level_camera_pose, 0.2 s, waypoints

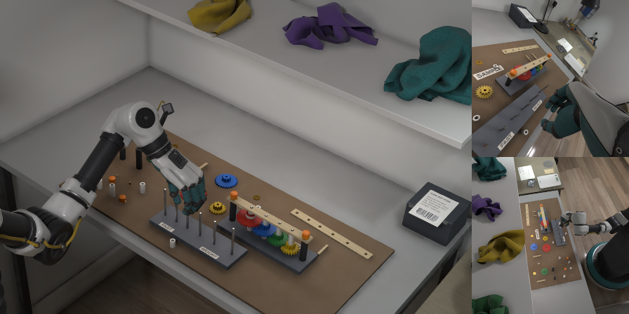R -54 1117 1330, 0 100 -1, 92 0 -39, 22, tips 15 29 124, 21 65 125, 4 65 125, -12 65 122, -28 67 109. Base. Camera 1263, 3 60 80, 100 -5 0
R487779583500600499592500461022t500500500i500500500m500500500r500500500l500500500 B500500500

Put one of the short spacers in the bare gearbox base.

R486779583500600500592500461021i500499500 B503553476
